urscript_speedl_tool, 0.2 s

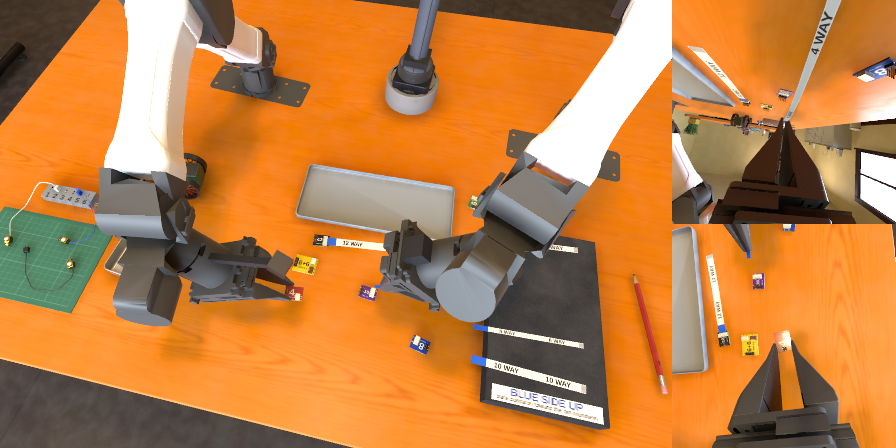R -77 567 210, 51 86 -5, -14 3 -99, 19. L 70 569 215, -74 65 14, -19 0 -98, 4. Camera 620, -1 87 49, 100 1 0

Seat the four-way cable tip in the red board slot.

speedl(in_tool([0.008, 0.001, 0.005, 0.00, 0.00, 0.01]), a=5) # right
rq_move(205) # right
speedl(in_tool([-0.112, 0.083, 0.114, -0.06, -0.01, -0.07]), a=5) # left
rq_move(255) # left
